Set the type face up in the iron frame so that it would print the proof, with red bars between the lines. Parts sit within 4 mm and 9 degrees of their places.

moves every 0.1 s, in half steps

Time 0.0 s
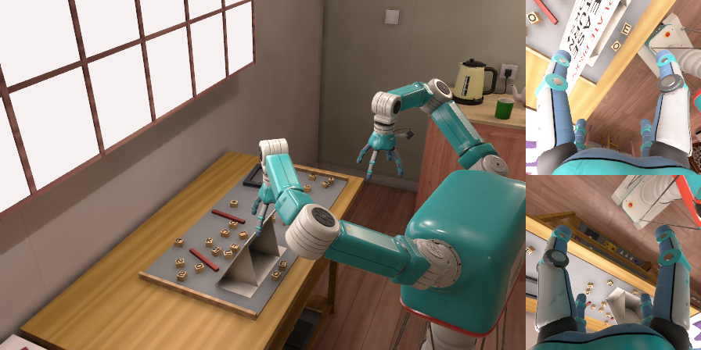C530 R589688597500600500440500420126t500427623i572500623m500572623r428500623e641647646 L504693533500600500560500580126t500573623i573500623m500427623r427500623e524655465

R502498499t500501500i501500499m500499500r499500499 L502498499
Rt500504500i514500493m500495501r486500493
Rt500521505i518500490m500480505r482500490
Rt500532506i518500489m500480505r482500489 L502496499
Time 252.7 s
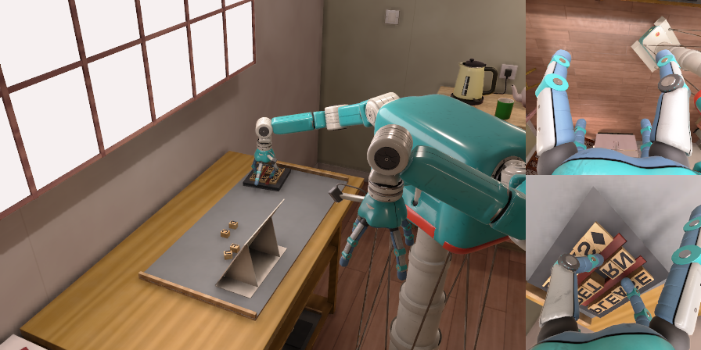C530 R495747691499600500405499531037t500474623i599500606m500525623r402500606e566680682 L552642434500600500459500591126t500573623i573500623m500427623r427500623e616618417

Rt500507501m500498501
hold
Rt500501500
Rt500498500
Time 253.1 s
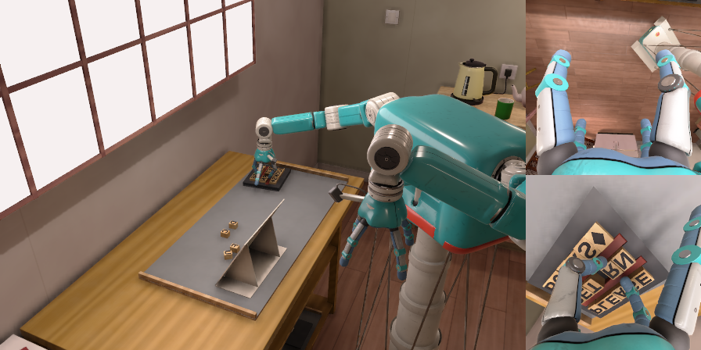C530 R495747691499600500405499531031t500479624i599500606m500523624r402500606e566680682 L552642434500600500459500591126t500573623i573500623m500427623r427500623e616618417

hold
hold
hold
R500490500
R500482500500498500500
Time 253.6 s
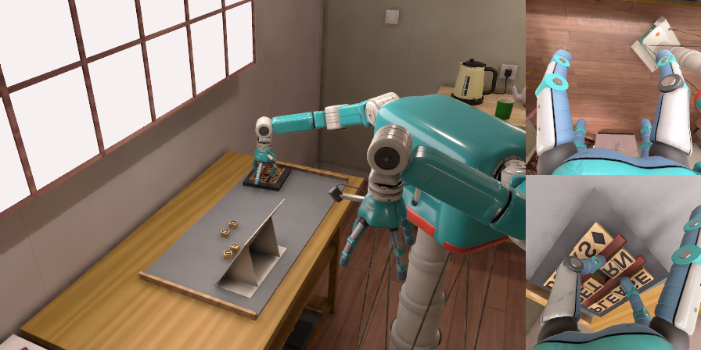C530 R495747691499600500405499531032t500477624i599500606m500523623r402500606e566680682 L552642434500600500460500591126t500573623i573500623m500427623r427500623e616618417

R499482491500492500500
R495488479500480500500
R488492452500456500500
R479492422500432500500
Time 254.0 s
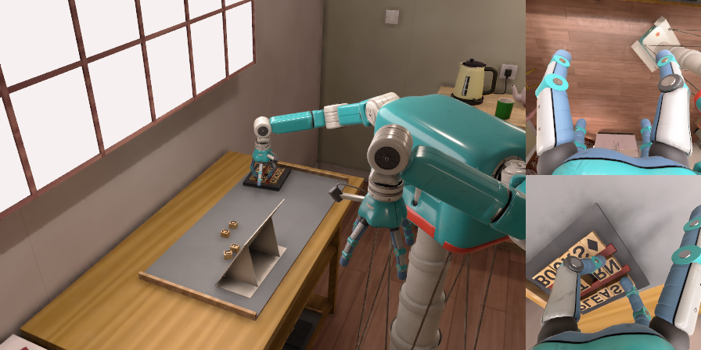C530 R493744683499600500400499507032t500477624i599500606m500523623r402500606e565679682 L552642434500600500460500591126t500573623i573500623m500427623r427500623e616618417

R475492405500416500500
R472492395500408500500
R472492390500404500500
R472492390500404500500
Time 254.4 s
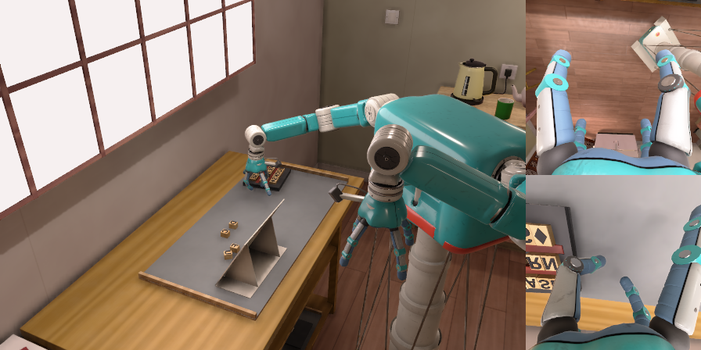C530 R486743660500600500420500441032t500477624i599500606m500523623r402500606e558679678 L552642434500600500460500591126t500573623i573500623m500427623r427500623e616618417

R473492392500404500500
R474492394500404500500
R473492392498404501500
R471492393498406501500
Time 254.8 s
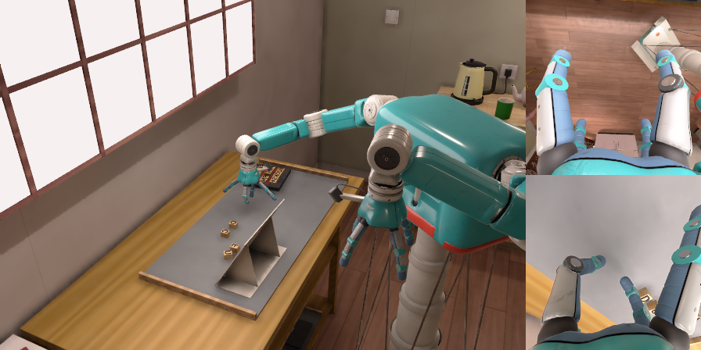C530 R480742636500600500480500402032t500477624i599500606m500523623r402500606e546681670 L552642434500600500459500591126t500573623i573500623m500427623r427500623e616618417

R472492390500404500500
R473492392500404500500
R473492392500404500500
R474492394498404501500
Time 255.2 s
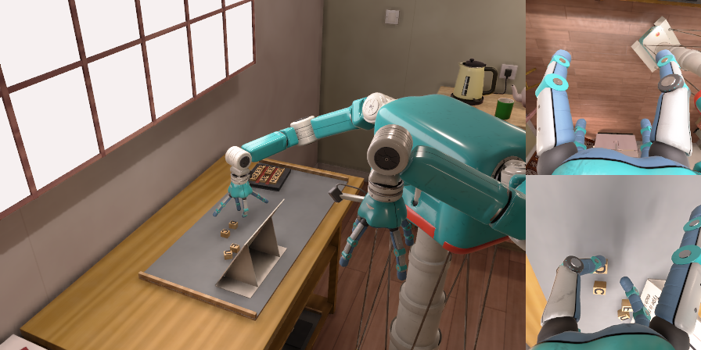C530 R474741612500600500550500414032t500477624i599500606m500523623r402500606e534682656 L552642434500600500459500591126t500573623i573500623m500427623r427500623e616618417

R474490394498404501500
R473490392498402501500
R473492392498404501500
R474492394500406500500
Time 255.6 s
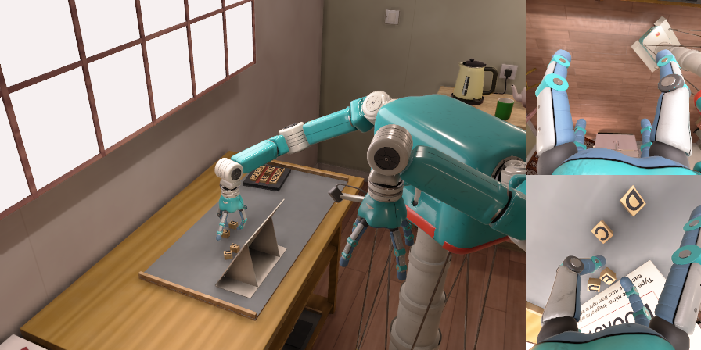C530 R467740588500600500595500470032t500477624i599500606m500523623r402500606e523680638 L552642434500600500459500591126t500573623i573500623m500427623r427500623e616618417

R476492400500410500500
R479492415498422501500
R486494442498446501500
R494496470500472503500
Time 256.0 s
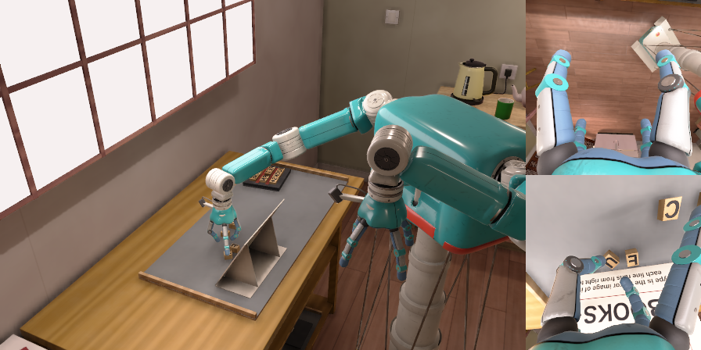C530 R463739572501600500598499519032t500477624i599500606m500523623r402500606e518677619 L552643434500600501459500591126t500573623i573500623m500427623r427500623e616618417

R499496491498488501500
R502496499
hold
hold
Rr502500502
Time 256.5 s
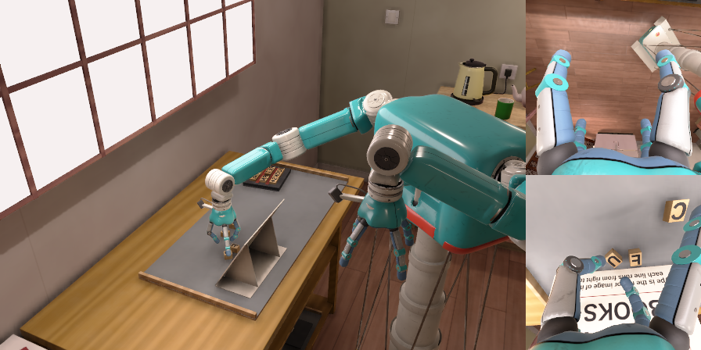C530 R463739571500600500598500522032t500477624i599500606m500523623r402500606e517676618 L552643434500600501459500591126t500573623i573500623m500427623r427500623e616618417

Rr513500511
Rr517500513
Rr517500512
Rr518500510
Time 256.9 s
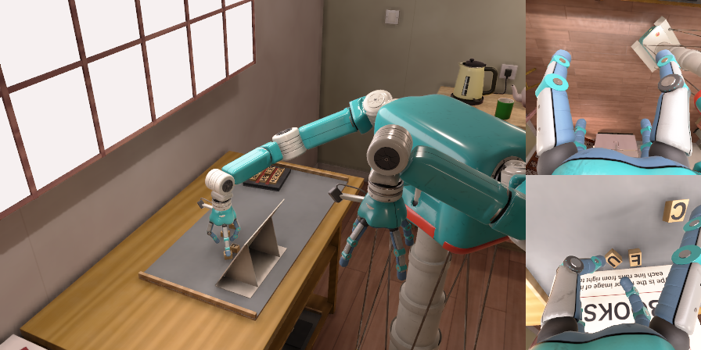C530 R463739571500600500598500522032t500477624i599500606m500523623r418500619e517676618 L552642434500600501460500591126t500573623i573500623m500427623r427500623e616618417

Rr519500509
Rr520500508
Rr520500506
Rr520500505
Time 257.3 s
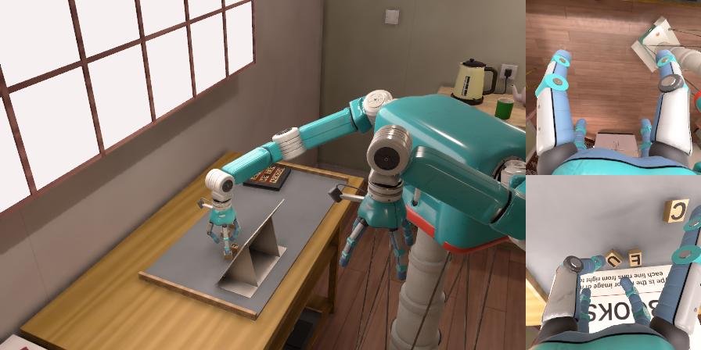C530 R463739571500600500598500522032t500477624i599500606m500523623r442500629e517676618 L552642434500600501460500591126t500573623i573500623m500427623r427500623e616618417

Rr519500503
Rr514500501
Rr509500500
Rr507500499
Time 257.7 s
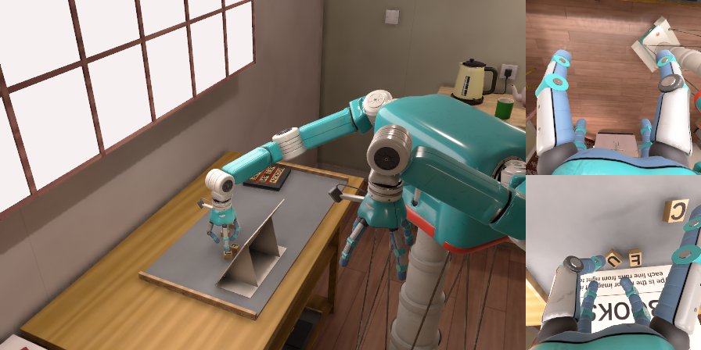C530 R463739571500600500598500522032t500477624i599500606m500523623r458500630e517676618 L552642434500600501460500591126t500573623i573500623m500427623r427500623e616618417

R503502500r506500499
R503510500r506500499
R506524498501500502500r506500499
R507534495r506500498
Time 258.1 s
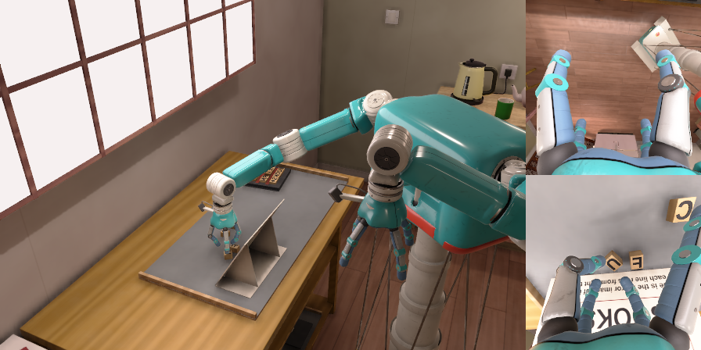C530 R464743571500600500598500522032t500477624i599500606m500523623r465500629e518678617 L552642434500600501460500591126t500573623i573500623m500427623r427500623e616618417

R508536497r505500498
R508532497r505500498
R506524498r505500498
R506516498r505500497
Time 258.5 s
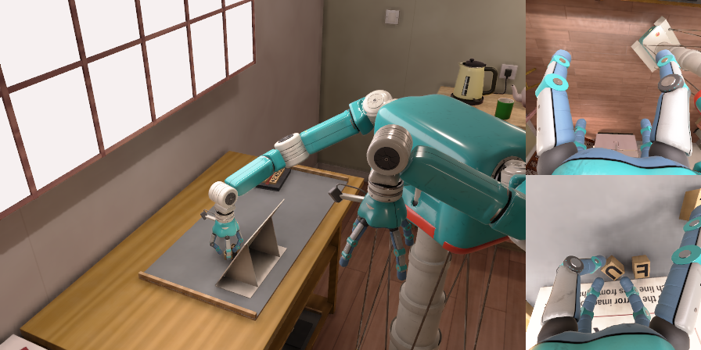C530 R465750570500600500598500522032t500477624i599500606m500523623r472500627e519681615 L552642434500600501459500591126t500573623i573500623m500427623r427500623e616618417

R504510499r505500497
R503504500r504500497
R503500500
hold
hold
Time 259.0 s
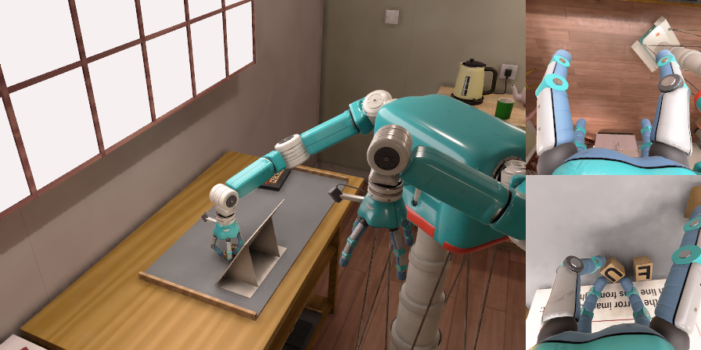C530 R465751570500600500598500522032t500477624i599500606m500523623r477500623e520681615 L552642434500600501459500591126t500573623i573500623m500427623r427500623e616618417

R501496502
hold
hold
Rt500504500m500494500
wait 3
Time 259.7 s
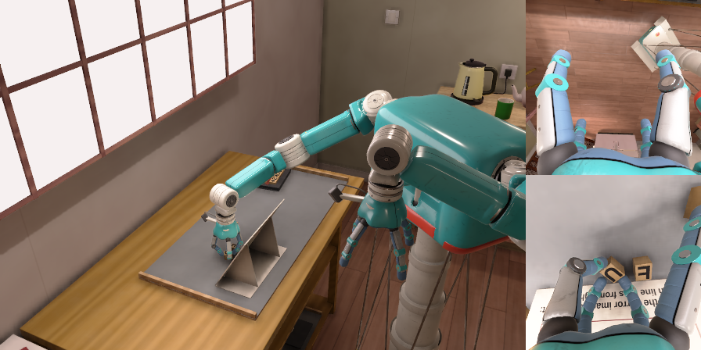C530 R465751570500600500598500522025t500480624i599500606m500519624r477500623e520681615 L552642434500600501459500591126t500573623i573500623m500427623r427500623e616618417

Rt500503499m500496499
Rt500504498m500494498
Rt500505498m500493497
Rt500505497m500492496
Rm500491495
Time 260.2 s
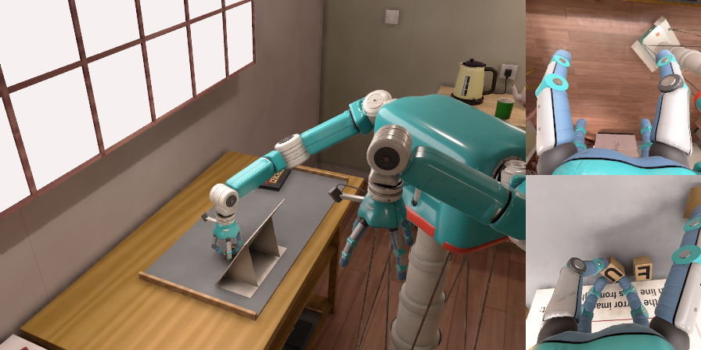C530 R465751570500600500598500522023t500481623i599500606m500518624r477500623e520681615 L552642434500600501460500591126t500573623i573500623m500427623r427500623e616618417

Rm500490495
hold
hold
R503490500
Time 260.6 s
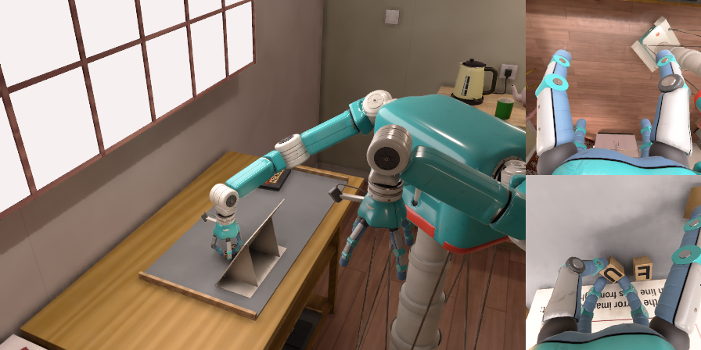C530 R465751570500600500598500522023t500481623i599500606m500517623r477500623e520681615 L552642434500600501460500591126t500573623i573500623m500427623r427500623e616618417

R503480500
R502464503
R503452508500506500500
R508458529501524502500
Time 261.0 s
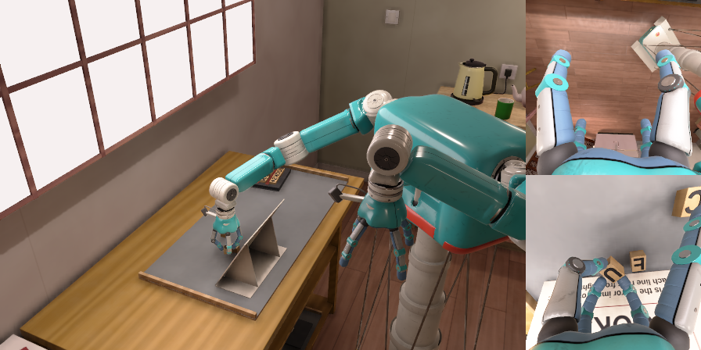C530 R465744571500600500598500520023t500481623i599500606m500517623r477500623e519679618 L552642434500600501459500591126t500573623i573500623m500427623r427500623e616618417

R514476551503544500500
R521488578503566500500
R527494598501582502500
R530498609501588504500
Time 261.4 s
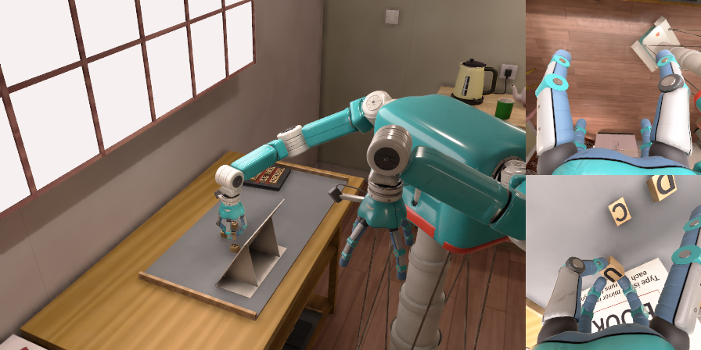C530 R469741586499600502597502474023t500481623i599500606m500517623r477500623e523681635 L552643434501600501459500591126t500573623i573500623m500427623r427500623e616618417

R529498611502592503500
R530498609502592503500
R529498607501592504500
R528498610501594504500
